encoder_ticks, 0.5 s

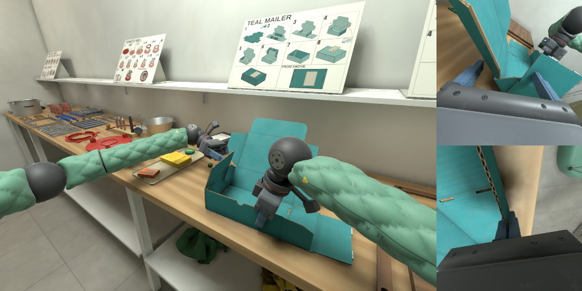R joints 73 39 -72 105 -96 87 -25, 767 -81 840, 1 25 -97, -100 3 -1, 3. L joints 69 32 -64 65 -41 72 -62, 960 93 900, -14 -95 -27, -96 6 28, 104. Torso joints 541. Base. Camera 364 -186 1229, 80 45 -39, 48 -88 -3
2873,2491,1234,3244,955,3036,1765,3,2837,2409,1316,2790,1585,2866,1337,104,541,0,0,2048

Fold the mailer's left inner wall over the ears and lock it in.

2872,2491,1237,3242,962,3034,1756,0,2805,2470,1295,2923,1624,2802,1452,88,539,0,0,2047
